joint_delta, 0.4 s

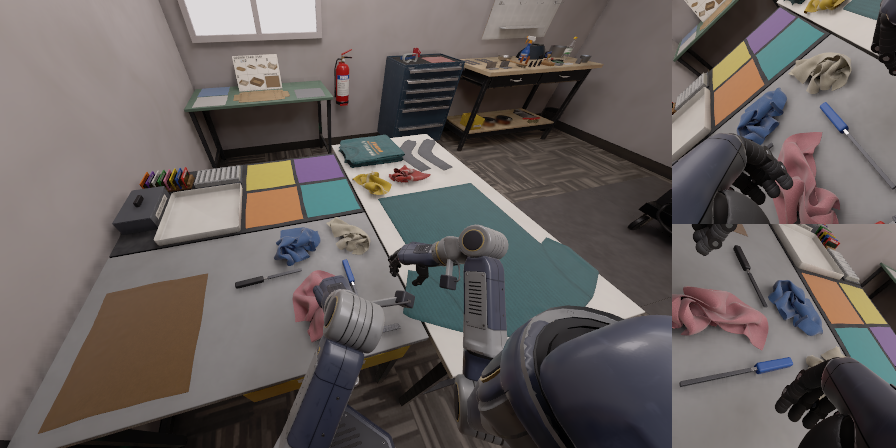R joints 71 19 -41 108 48 -101 -51, 400 -302 913, 0 0 -100, 76 65 0, 43, tips 15 18 124, 21 76 126, 4 76 125, -12 77 122, -28 79 109. L joints -94 29 40 105 -47 -97 34, 343 -95 950, 0 1 -100, -100 2 0, 43, tips 15 -18 124, 21 -75 126, 4 -76 125, -12 -77 122, -28 -79 109. Torso joints 615. Base. Head -15 45. Camera 111 -23 1479, 68 -18 -71, -26 -97 0

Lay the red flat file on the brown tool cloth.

R419566472411551535454501t500500500i500500500m500500500r500500500l500500500 L519469460477526509552501t500500500i500500500m500500500r500500500l500500500 B500500500
